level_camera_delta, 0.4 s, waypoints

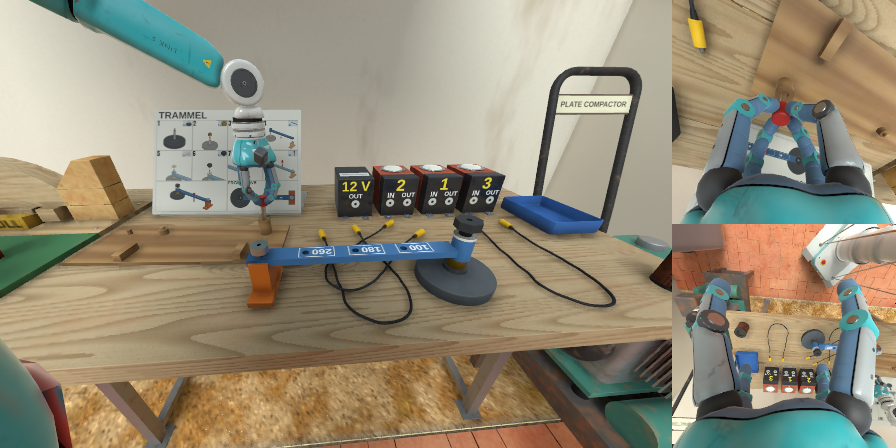R 420 -137 31, 0 100 0, -81 0 59, 126, tips 0 -73 123, 72 0 123, 0 72 123, -72 0 123. L -166 182 464, 0 100 0, -31 0 -95, 14, tips 0 12 122, 16 0 123, 0 -16 122, -12 0 122. Base. Head 36 28. Camera 278, 0 47 88, 100 0 0

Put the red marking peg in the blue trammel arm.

R500500500 L505437496500500500486t500490494i485500492m500515492r515500491 B500500500
